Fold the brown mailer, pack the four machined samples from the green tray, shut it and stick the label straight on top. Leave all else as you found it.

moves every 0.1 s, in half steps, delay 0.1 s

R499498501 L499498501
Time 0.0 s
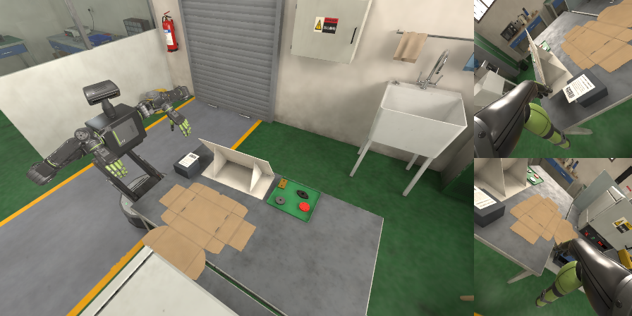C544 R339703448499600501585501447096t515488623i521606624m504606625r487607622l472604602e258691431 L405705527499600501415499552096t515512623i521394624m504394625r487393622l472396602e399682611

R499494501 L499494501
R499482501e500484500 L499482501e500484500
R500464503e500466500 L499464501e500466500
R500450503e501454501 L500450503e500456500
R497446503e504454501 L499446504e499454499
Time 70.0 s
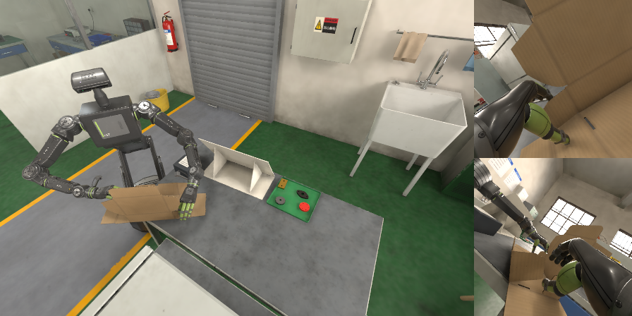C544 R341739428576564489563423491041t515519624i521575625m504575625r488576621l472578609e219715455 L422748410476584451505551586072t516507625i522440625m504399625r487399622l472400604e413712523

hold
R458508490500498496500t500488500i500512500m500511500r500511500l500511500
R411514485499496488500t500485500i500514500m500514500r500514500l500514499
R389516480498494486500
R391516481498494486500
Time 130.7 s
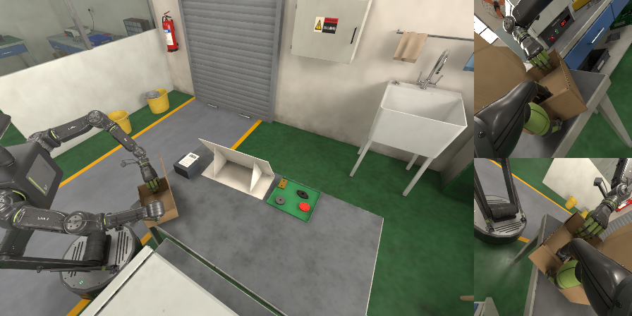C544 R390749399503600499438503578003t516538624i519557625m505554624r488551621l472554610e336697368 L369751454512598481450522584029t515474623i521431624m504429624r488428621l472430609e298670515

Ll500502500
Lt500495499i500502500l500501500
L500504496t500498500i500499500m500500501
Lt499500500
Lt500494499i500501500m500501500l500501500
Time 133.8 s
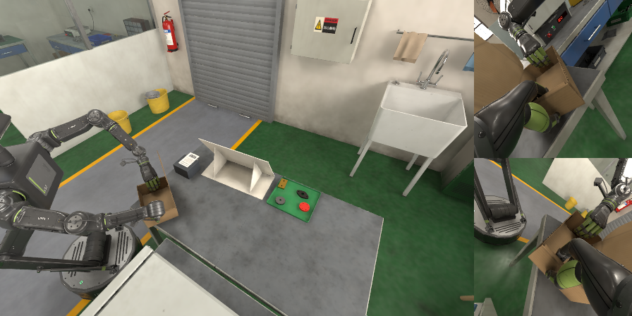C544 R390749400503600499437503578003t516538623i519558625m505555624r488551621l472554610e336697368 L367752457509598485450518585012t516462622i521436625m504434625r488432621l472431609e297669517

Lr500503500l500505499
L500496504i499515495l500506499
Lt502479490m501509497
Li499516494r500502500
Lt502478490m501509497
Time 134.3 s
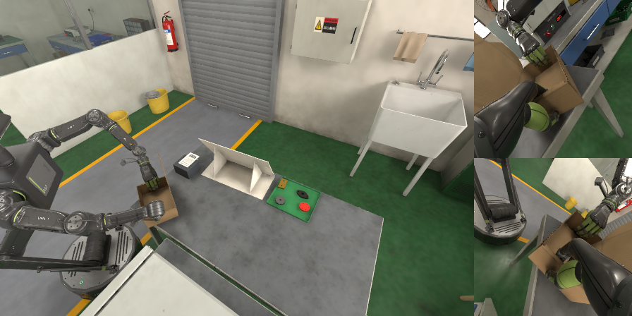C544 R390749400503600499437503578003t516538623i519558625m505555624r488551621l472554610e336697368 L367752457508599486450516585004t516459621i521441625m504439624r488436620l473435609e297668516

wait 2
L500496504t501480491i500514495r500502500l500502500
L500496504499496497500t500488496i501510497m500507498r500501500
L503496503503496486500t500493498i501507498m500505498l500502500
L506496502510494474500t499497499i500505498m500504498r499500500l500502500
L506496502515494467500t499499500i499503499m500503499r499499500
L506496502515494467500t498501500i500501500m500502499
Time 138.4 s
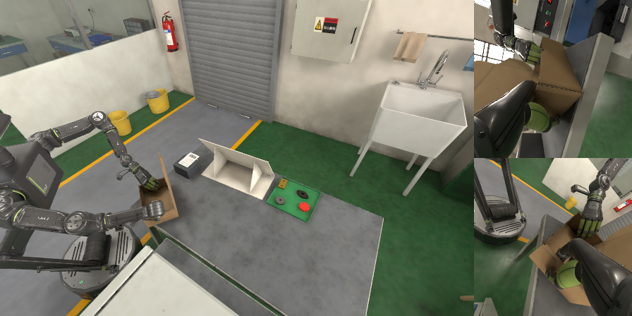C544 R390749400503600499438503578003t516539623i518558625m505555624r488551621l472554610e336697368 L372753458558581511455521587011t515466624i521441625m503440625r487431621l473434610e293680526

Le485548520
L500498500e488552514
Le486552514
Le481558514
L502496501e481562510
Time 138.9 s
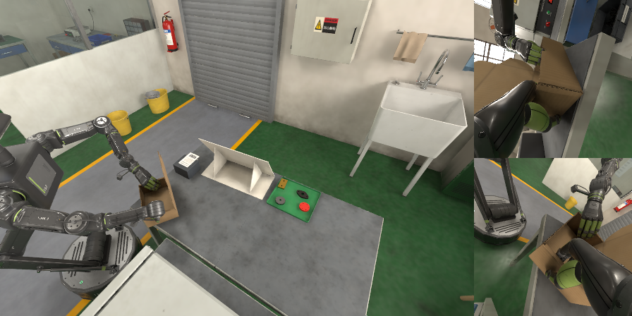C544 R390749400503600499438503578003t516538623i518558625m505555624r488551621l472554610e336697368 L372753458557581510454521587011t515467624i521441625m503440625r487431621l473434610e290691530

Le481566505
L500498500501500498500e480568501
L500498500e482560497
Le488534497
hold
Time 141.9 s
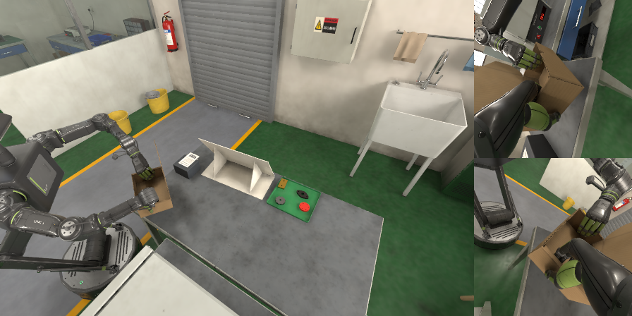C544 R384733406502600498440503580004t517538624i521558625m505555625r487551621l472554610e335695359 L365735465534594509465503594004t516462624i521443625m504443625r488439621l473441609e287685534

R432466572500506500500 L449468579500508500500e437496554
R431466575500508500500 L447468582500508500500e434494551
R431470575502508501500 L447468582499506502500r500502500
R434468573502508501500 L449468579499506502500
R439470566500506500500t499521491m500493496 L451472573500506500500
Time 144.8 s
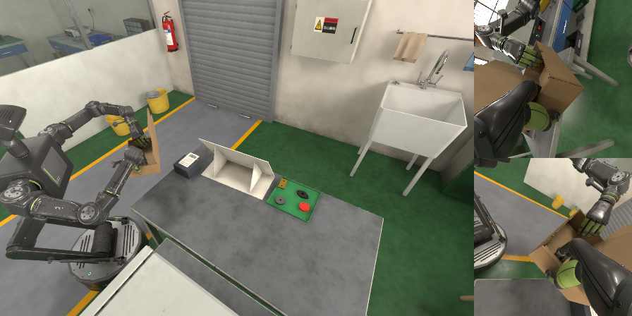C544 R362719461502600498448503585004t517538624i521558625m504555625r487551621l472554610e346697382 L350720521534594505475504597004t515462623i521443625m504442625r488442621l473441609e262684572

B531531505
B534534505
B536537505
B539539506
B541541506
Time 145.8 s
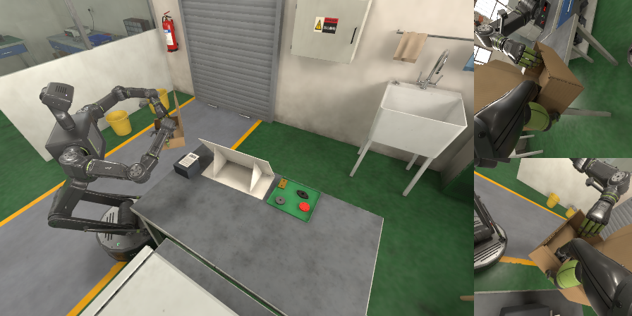C544 R388719517502600498444503583004t517538624i521558625m504555625r487551621l472554610e373697434 L373720577534594507471504596004t516462623i521443625m504442625r488442621l475441609e282684621

B551551508
B552552508
B552553508
Rt498521491i499489496m500492495r501498499 B553554508
B553554508
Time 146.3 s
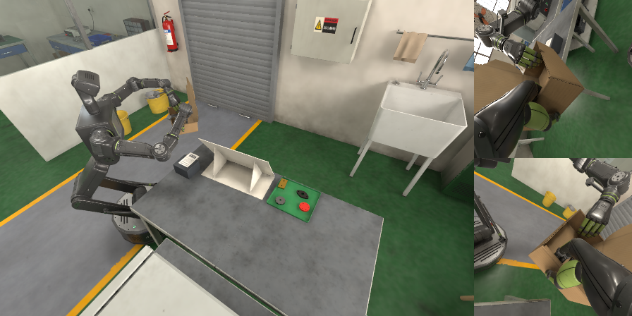C544 R404719557502600498442503581004t517538624i521558625m504555625r487551621l472554610e391697473 L387720615534594508468504595004t515462623i521443625m504442625r488442621l474440608e295684657

B554554508
Ri500490497 B553554508
B553554508
B553553508
B552553508
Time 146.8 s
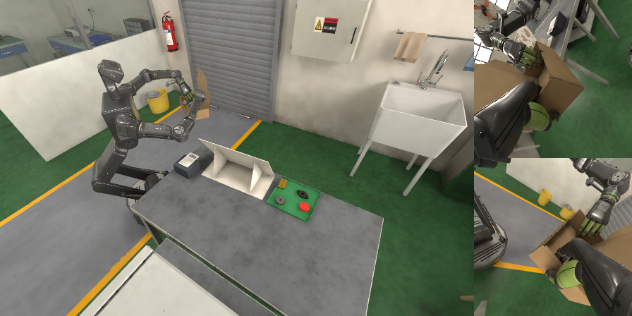C544 R420719598502600498439503580004t516538624i519559625m504555625r488551621l472554610e409697514 L401720656533594509465504594004t515462623i521443625m504442625r488442621l474440608e307684695

B551552508
B549550507
B548549507
Lt498483494i499513495r500502499l500499500 B547548507
B545546507
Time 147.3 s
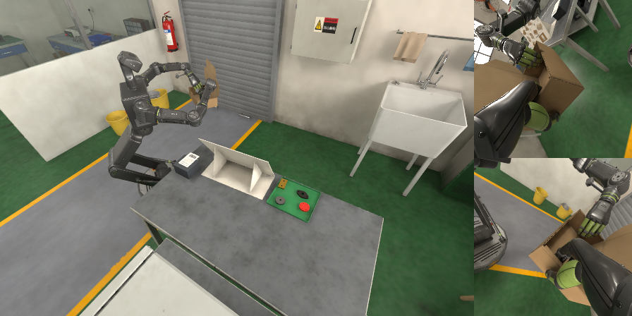C544 R433719637502600498437503578004t516538624i519559625m504555625r488551621l472554610e425697553 L412720694533594510462504593004t515462623i521443625m504442625r488442621l474440608e318684731

Ll499498501 B543544507
B542542506
B540539506
B537537506
B534535505
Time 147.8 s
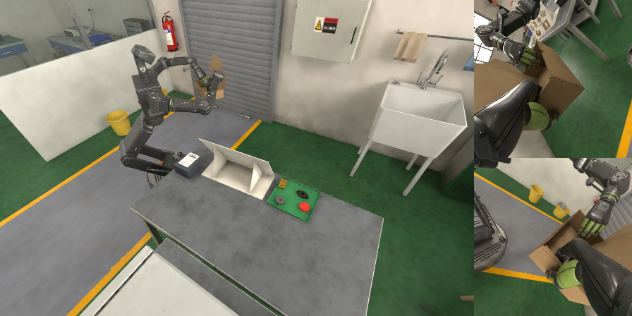C544 R444719673502600498435503576004t516538624i519559625m504555625r488551621l472554610e440697592 L422720730533594510460504591004t515462624i520443625m504442625r488441621l473438609e328684767

B531532504
B529529504
B526526504
B523523504
B520520503
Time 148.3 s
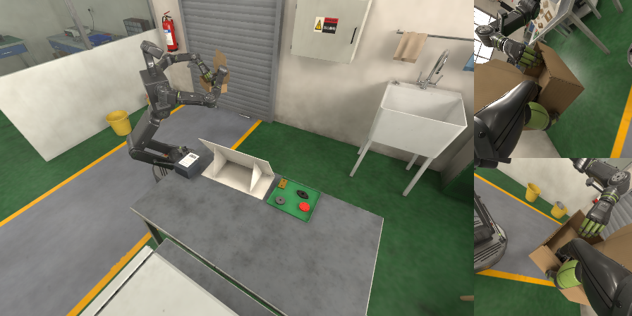C544 R450719695502600498434503575004t516538624i519559625m504555625r488551621l472554610e448697614 L428720752533594511458504591004t515462624i520443625m504442625r488441621l473438609e333684787

B517517503
B514514502
B510510502
B507507501
B504504500
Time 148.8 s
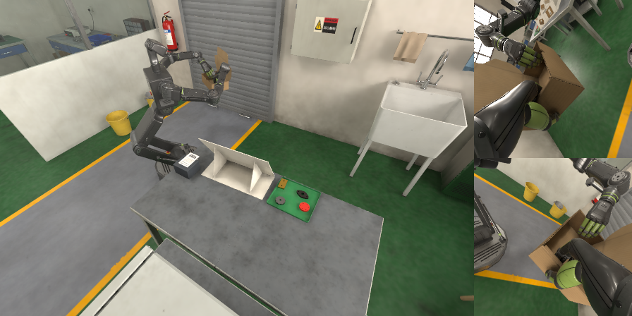C544 R453719705502600498433503575004t516538624i519559625m504555625r488551621l472554610e451697624 L430720761533594511458504591004t515462624i520443625m504442625r488441621l473438609e335684796

Rm501491496r500499500
B503500498
B507500495
B511500493
B514499490
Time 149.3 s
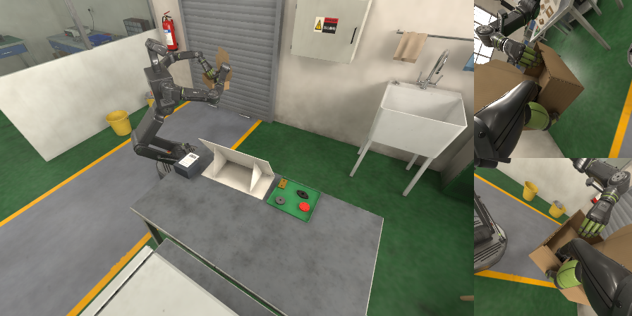C544 R455719704502600498434503575004t516538624i519559625m505555625r488551621l472554610e452697624 L432720761533594511459504591004t515462624i520443625m504442625r488441621l473438609e337684797

B518499488
Rr500497499 B522500485
B525500483
B528499481
B531499479
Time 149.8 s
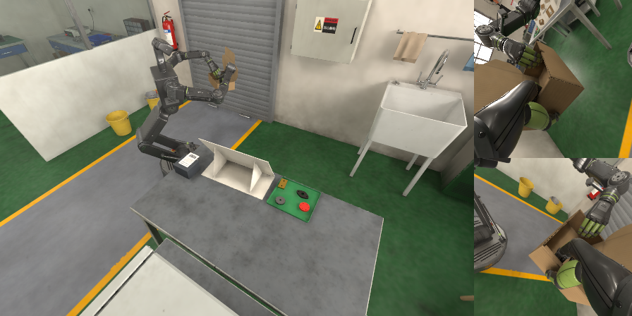C544 R469719703502600498439503579004t516538624i519559625m505555625r487551621l472554610e462697623 L450720761533594509464504593004t515462624i520443625m504442625r488441621l473438609e358684803

B534499476
B538499473
Li500514494m500503499l500501500 B541499472
B543499470
B546499468
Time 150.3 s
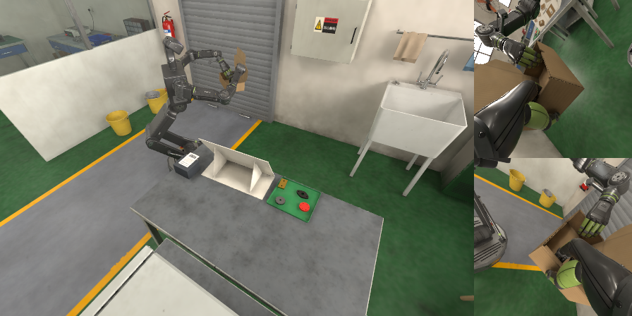C544 R491719698502600498447503585004t516538624i519559625m505555625r487551621l472554610e476697619 L478720758534594505474504596004t515462624i521443625m504442625r488441621l473439609e390684808

B549499466
B551498465
B553498464
B555498462
B557498460
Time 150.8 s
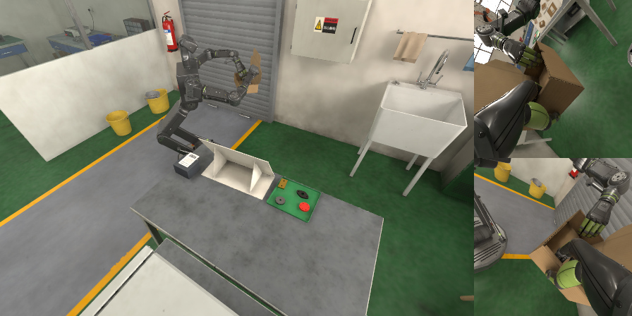C544 R520719688501600497459503591004t516538624i519559625m505555625r487551621l472554610e494697612 L515720749534594501487504599004t515462624i522443625m504442625r488441621l473439609e435684811

B559498459
B560498459
B561497458
B563497457
B564497456
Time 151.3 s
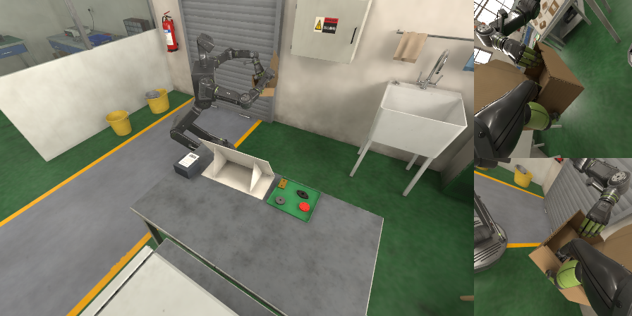C544 R549719674501600497472503596004t516538624i519559625m505555625r487551621l472554610e510697603 L552720735534594496501504600004t515462624i522443625m504442625r488441621l473439609e476684808

B565497455
B565497455
B565497455
B565497455
B565497455
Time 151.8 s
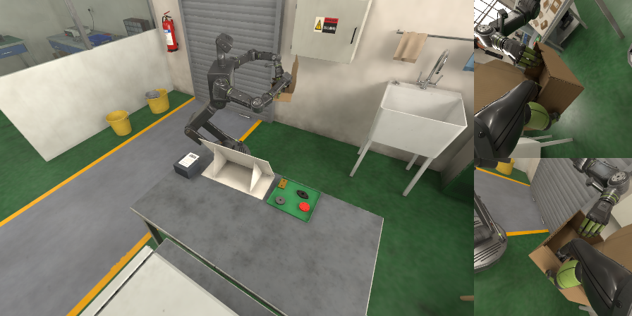C544 R580719652500600497489503599004t516538624i519559625m505555625r487551621l472554610e530697588 L594720711533594490518504598004t515462624i522443625m504442625r488441621l473439609e531684796

B564498455
B564498456
B564497456
B563497457
B562497457
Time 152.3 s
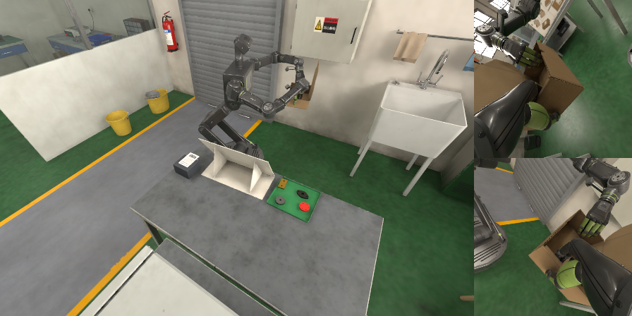C544 R607719625500600497505503600004t516538624i519559625m505555625r487551621l472554610e547697571 L630720681531594485534504594004t515462624i522443625m504442625r488441621l473439609e582684776

B560498458
B558498459
B557498461
B555498462
B553498463
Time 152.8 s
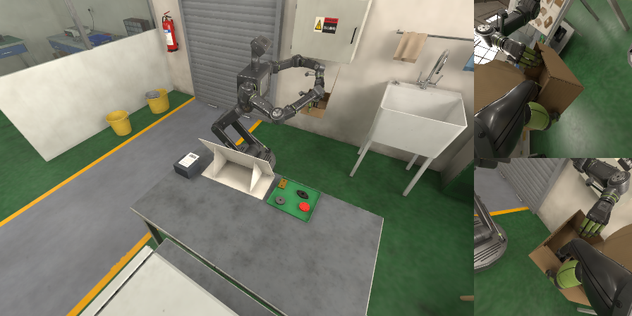C544 R627719596499600497521503598004t516538624i519559625m505555625r487551621l472554610e559697552 L659720649528594480548504588004t515462624i522443625m504442625r488441621l473439609e626684749

B551498465
B549498467
B546499468
B543499470
Rt500520492m500491495r501497499 B541499472
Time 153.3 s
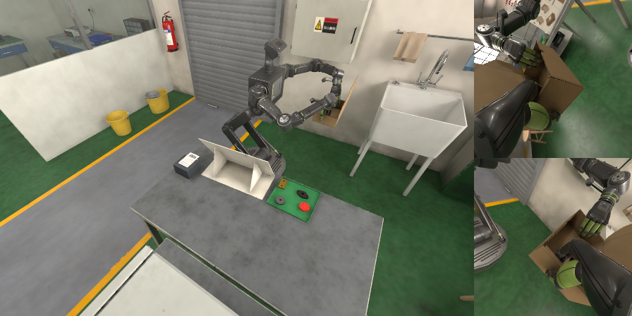C544 R641719568499600497534503594004t516538624i519559625m505555625r487551621l472554610e569697532 L680720616525594477559504580004t515462624i522443625m504442625r488441621l473439609e665684716

B538499474
B534499476
B531499478
B528500481
B525500483
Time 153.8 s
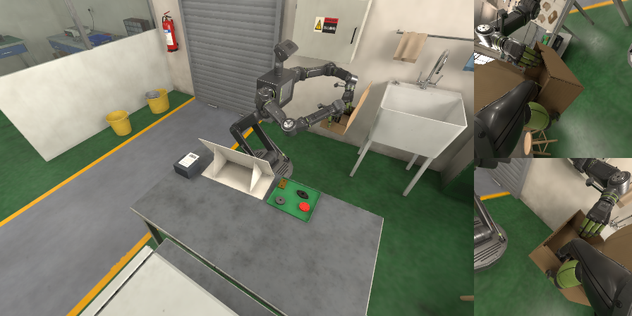C544 R648719550499600497542503591004t516538624i519558625m504555625r488551621l472554610e573697520 L691720593523594475566504575004t515462624i522443625m504442625r488441621l473439609e685684695

B522500485
B518499488
B514500491
B510500493
B507500495
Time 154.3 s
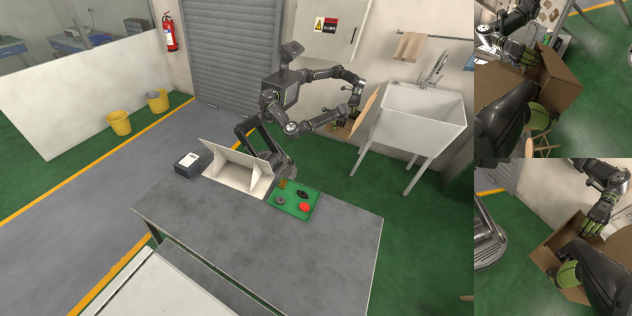C544 R651719540499600498546503589004t516538624i519558625m504555625r488551621l472554610e575697513 L696720582522594474569504572004t515462624i522443625m504442625r488441621l473439609e694684684

hold
hold
hold
Lt499484493i498515493r501503499l500501500
hold
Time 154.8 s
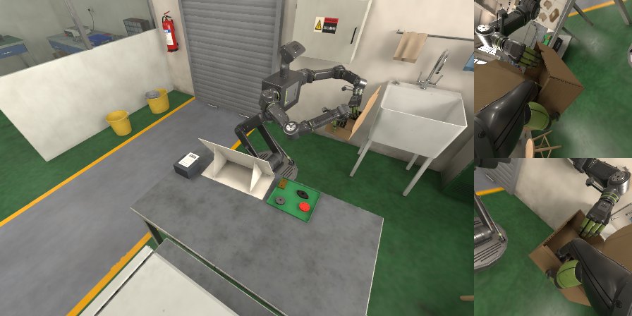C544 R651719540499600497546503589004t516538624i519559625m504555625r488551621l472554610e575697513 L696720581522594473570504572004t515462624i522443625m504442625r488441621l473439609e695684683

hold
hold
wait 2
B501501498
R497498500 B505503492
B510506485
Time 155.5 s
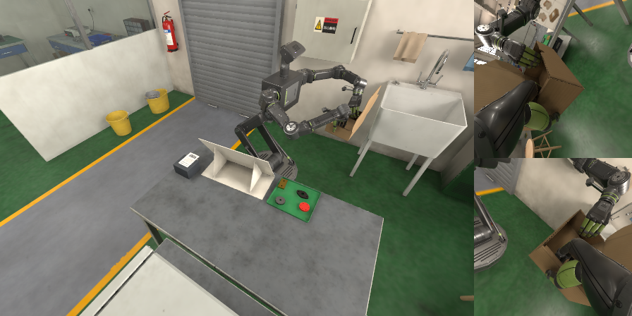C544 R651719539499600497547503588004t516538624i519559625m504555625r488551621l472554610e575697513 L696720581522594473570504571004t515462623i520443624m504442625r488442621l473440609e696684682

R502500499500500500500 B514509478
R502500499 L502500499 B518511471
B523513463
B528516457
B531518451
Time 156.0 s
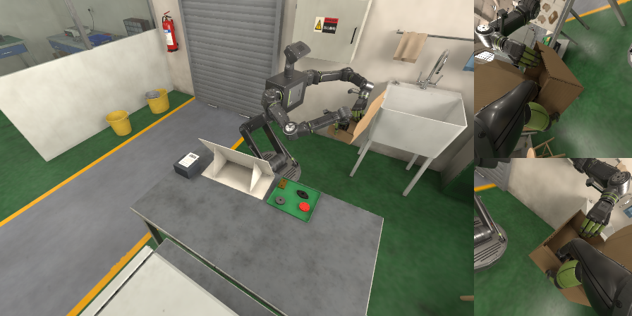C544 R652719531499600498554503584004t517538624i519558625m504555625r488551621l472554610e574697511 L700720568520594472576504565004t515462623i520443624m504442625r488442621l473440609e709684669

B535520445
B538522440
B542524435
B545525431
B548526426
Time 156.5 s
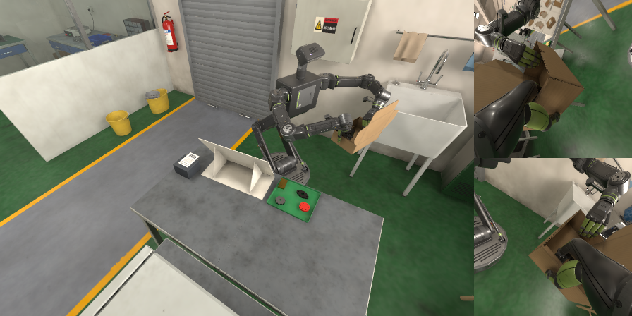C544 R650719508498600498572503569004t517538624i519558625m504555625r488551621l472554610e569697507 L706720533512594468589504545004t515462623i520443624m504442625r488442621l473440609e740684624

B549527423
B551528420
B553529418
B554529417
B555529416
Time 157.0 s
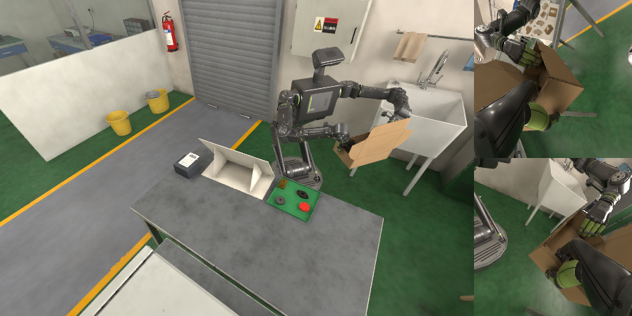C544 R641719484498600499588503547004t517538624i519558625m504555625r488551621l472554610e563697505 L702720493503594466598504520004t515462623i520443624m504442625r488442621l473440609e758684577

B556530414
B555530415
B554529416
B553528418
B552528419
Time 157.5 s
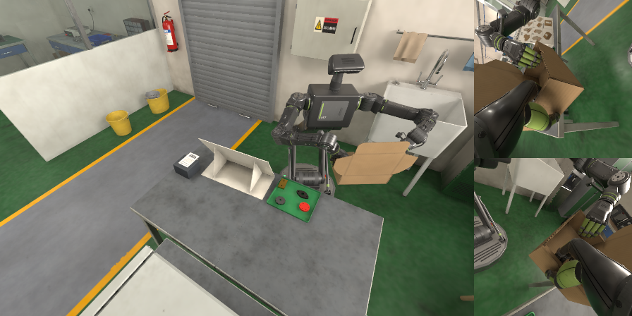C544 R623719459497600500598503518004t517538624i519558625m504555625r488551621l472554610e555697503 L684720449492594467599504488004t515462623i520443624m504442625r488442621l473440609e763684511

B550527422
B548526425
B546525430
B542524434
B539522439
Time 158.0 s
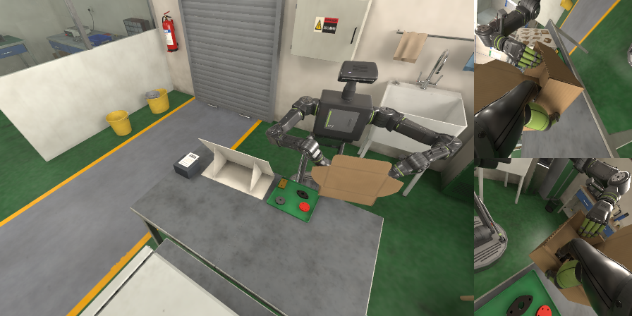C544 R598719441497600500599503486004t517538624i519558625m504555625r488551621l472554610e547697505 L653720413482594470591504458004t515462623i520443624m504442625r488442621l473440609e746684444

Lt500484494i500514495r500501499l500501500 B536521444
B532519450
B528516456
B524514462
B519512469
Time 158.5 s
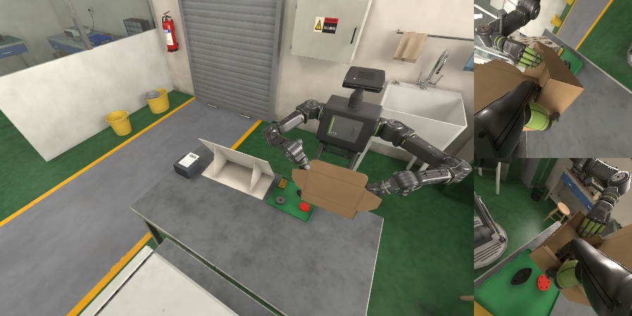C544 R582719435497600501595503469004t517538624i519558625m504555625r488551621l472554610e543697506 L631720397477594474582504443004t515462624i520443625m504442625r488441620l473441609e731684415

B515509476
B511506483
B506504490
hold
hold
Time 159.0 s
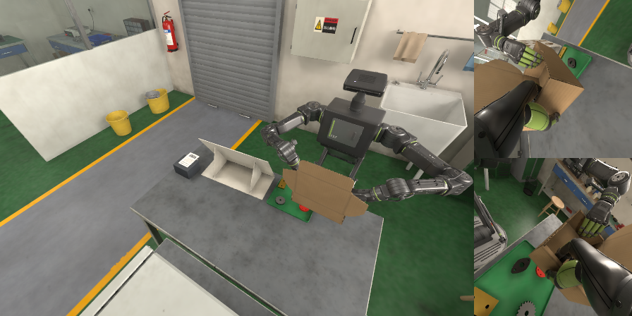C544 R574719433498600501592503461004t517538624i519558625m504555625r488551621l472554610e542697507 L619720392475594476577504436004t515462624i520443625m504442625r488441620l473441609e721684401

R511498498500498500500 L512498500500498500500
R520502487 L524500493t500483494i500515494m500504499l499501500
R533506477500496500500 L540506485500496500500
R545508470500494500500 L553508479500494500500r500501500
R555512464498492501500 L565514476500492500500l501502499
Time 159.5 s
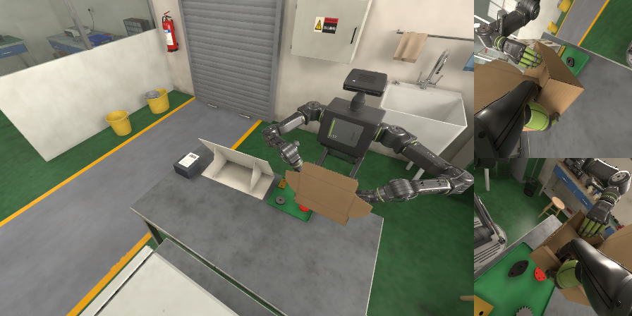C544 R579720430498600501593502463004t517538624i519558625m504555625r488551621l472554610e544697503 L624721390476594476578504438004t515462624i520444625m503442625r488442620l472441609e725685403

R563520461498492501500 L573520474500492500500
R565530460500492500500 L575530473500492500500
R560538461500492500500 L571536475500492500500t500482493l499500500
R555546464498492501500 L564544477500492500500
R549550470498494501500 L556548480499492498500
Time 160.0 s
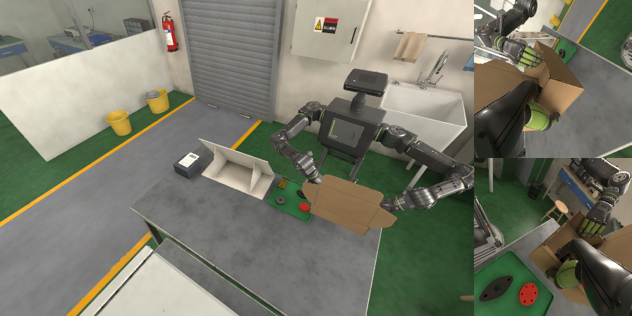C544 R595727419497600501595503470004t517538624i519558625m504555625r488550621l472554610e554700491 L643728383477594474582504444004t515463624i520444625m503443625r488442621l473442609e740687410

R539550476499496498500 L544550484499494498500
R529550482499496498500e526518484 L533550489500496500500
R519544488e517514490 L522544494l501501500
R513538494498498501500 L515538498500498500500
R506530499 L507528500
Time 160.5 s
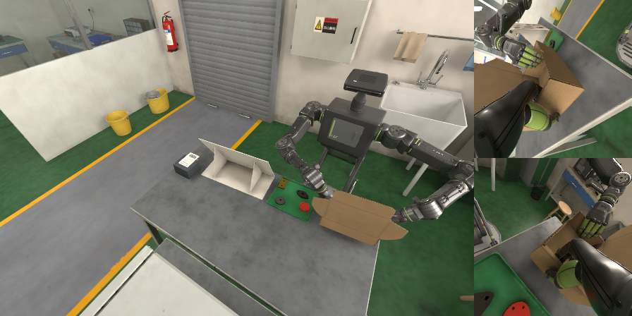C544 R604741412498600501597502475004t517538624i519558625m504555625r488550621l472554610e562705485 L655742378479594473585504448004t515463624i520444625m503443625r488442621l472441609e747688415

R503522501t499521491i501491497r500497498 L501522502
R499516503 L499516503
R499512503 L499512503
R499508503 L499506503
R499504503 L499504503
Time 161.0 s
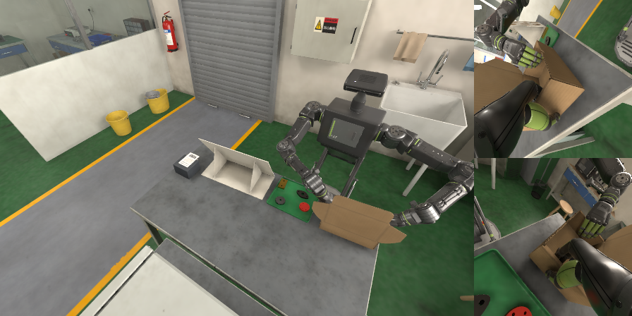C544 R605747412497600501597503475004t517538624i520558625m504554625r488550621l472554610e563708485 L656748378479594473585504448004t515463624i520444625m503443625r488442621l473441609e747690415

Le499494498
hold
Ri500490496
hold
hold
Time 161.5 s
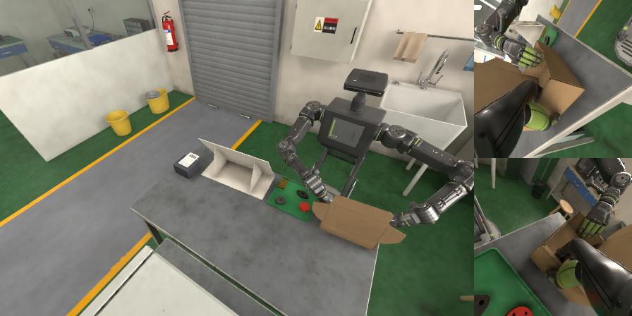C544 R605748412497600500597503475004t517538624i520558625m504554624r488550621l472554610e563708485 L656749378479594473585504448004t515463624i520444625m503443625r488442621l473441609e746689415

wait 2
L498496504
hold
Lr499500500
hold
R501498502
R501500502 L499500503
R501504502 L499502503
R499506503 L499506503
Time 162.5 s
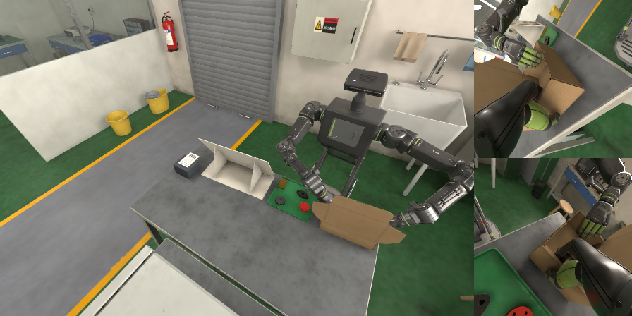C544 R605748412497600500597503475004t517538624i520558625m504554624r488550621l472554610e563708485 L656749378479594473585504448004t515463624i520444625m503443625r487442621l473441609e746689415

R499508503 L499506503
R499508503 L499508503
R499498503 L499496503
hold
hold
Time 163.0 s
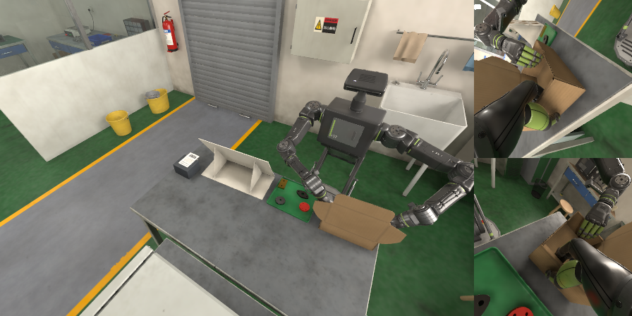C544 R605749412497600500597503475004t517538624i520558625m504554624r488550620l472554610e563709486 L656751378479594473585504448004t515463624i520444625m503443625r487442621l473442609e746690415

hold
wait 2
Rt498517493i500492497m501494497r501498499 L498498501t500485495i500511495m501502499r500501500
R498498501t499507498i500497499m500498499r500499500 Lt500494499i500504499m500501500
Rt500499500i500501500m500501500r500501500l500501500 Lt500501500i500499500m500499500r500499500l500499500
Rt500497500i500503500m499503500r500503500l500503500 L499496503t500503500i500497500m499497500r500496500l500497500
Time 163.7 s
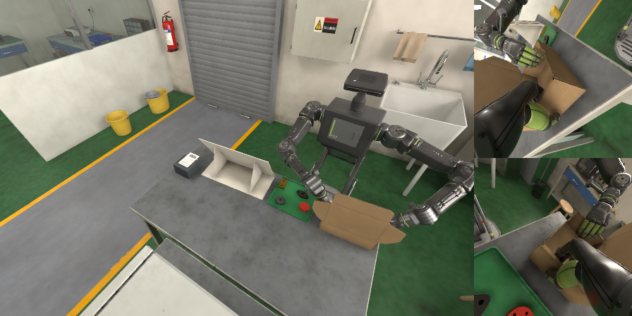C544 R605749412497600500597503475005t517537624i520559625m504555625r488550621l472554610e563709486 L655751377479594473585504448006t515464625i520443625m503443625r487442621l473442609e746690414

Rt500495500i500505500m500505500r500504500l500506500 Lt500505500i500495500m500495500r500494500l500495500
Rt499488500i500512500m500512500r500516501l500515500 Lt500511500i500489500m500489500r500490500l500492500
Rt498490500 Li501490500m501491500r500493501l500491500
Rt498494500i500504500r500512501l500509500 Lt500506500i501494500l500492500
Rm500503501r500505500l500504499
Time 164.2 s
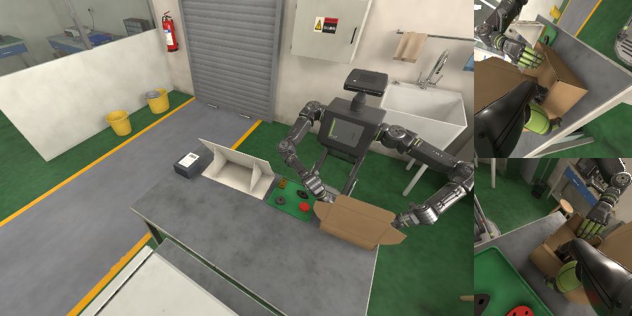C544 R605749412497600500597503475028t516525624i520571625m504567625r488565621l472568610e564709485 L655751377479594473585504448028t515474625i520432625m504432625r487432621l473432609e746689414

L499498503
Rr500501500
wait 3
R499494503 L499494503
R499468503 L499468503
R500436504 L499438503
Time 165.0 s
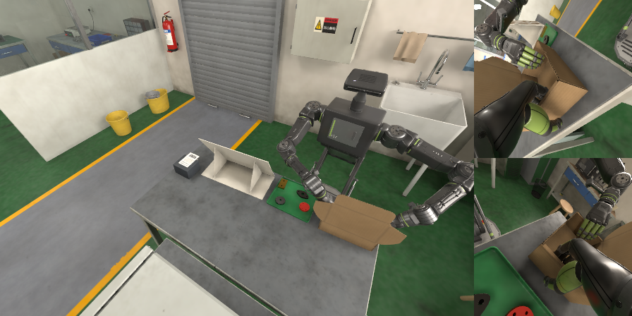C544 R605748412497600501597503475029t515525624i520569625m504569625r488569622l472571609e563708485 L655750378479594473585504448029t515475625i521431625m504431625r487431622l473429609e746689415

R498422508 L500424507
R493422516500504500500 L496424512502498499500
R479434539499524494500 L487430524509492492500
R465450566500546488500 L476438538518484487500
R456462586498558485500e414514604 L468442548520480483500
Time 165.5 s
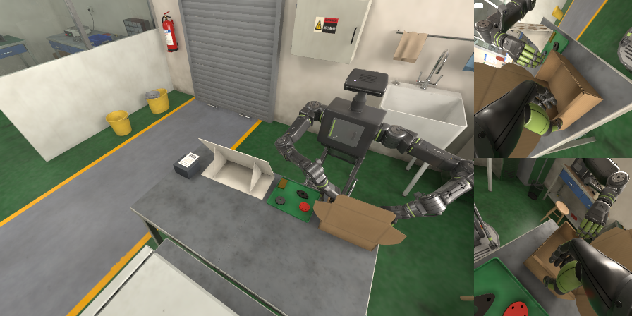C544 R603731415499600500595501468029t515525624i520569625m504569625r488569622l472571609e558702488 L654733380482595475587504451029t515475625i521431625m504431625r487431622l473429609e747686415

R455466591498560485500 L469446549520480483500
R456468593499560484500 L482464532514486489500
R458470592499560484500 L496486512
R451476591500554488500
R439484592502548492500
